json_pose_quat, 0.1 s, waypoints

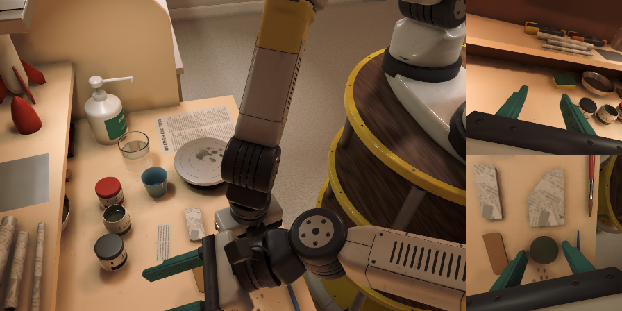R 580 170 23, -1 0 -100, -99 -17 1, 66. L 755 277 150, 90 -13 -42, -14 -99 0, 62. Camera 703 550 706, -17 -68 -71, -97 23 1
{"right": {"position": [0.580, 0.170, 0.023], "rotation": [0.003, 0.765, -0.644, -0.001], "gripper": 0.066}, "left": {"position": [0.755, 0.277, 0.150], "rotation": [0.038, 0.841, -0.057, 0.536], "gripper": 0.062}}

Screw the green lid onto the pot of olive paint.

{"right": {"position": [0.580, 0.169, 0.016], "rotation": [0.002, 0.761, -0.649, 0.002]}, "left": {"position": [0.756, 0.278, 0.149], "rotation": [0.036, 0.842, -0.059, 0.535]}}
